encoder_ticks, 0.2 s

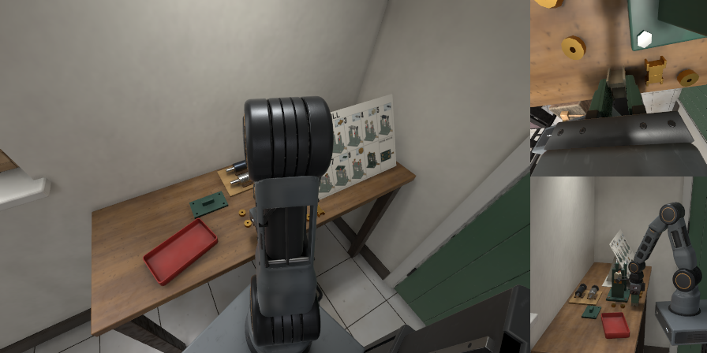R joints 40 12 144 0 24 -22, 270 -176 795, 0 0 -100, -31 -95 0, 24. Torso joints 414. Base. Head -45 46. Camera -4 109 1443, 49 -49 -72, -71 -70 0
2504,2188,3681,2052,2320,1793,24,414,0,0,2048,1533,2570

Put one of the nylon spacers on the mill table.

2504,2191,3680,2051,2320,1795,35,414,0,0,2048,1534,2570
